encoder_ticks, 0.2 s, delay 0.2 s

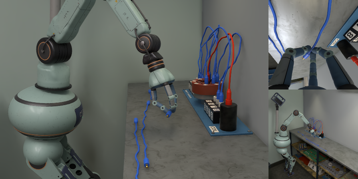R joints 34 29 106 -7 15 -10, 457 -348 81, 28 -31 -91, 91 -23 36, 2, tips 0 -15 146, 2 2 146, -8 4 144. Torso joints 276. Base. Camera 331 -1387 432, 0 97 -25, 100 -1 -5
2434,2375,3254,1972,2220,1935,2,0,-15,146,2,2,146,-8,4,144,276,0,0,2048

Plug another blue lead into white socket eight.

2417,2352,3317,1959,2027,2171,3,0,-17,146,4,2,147,-6,3,147,276,0,0,2048
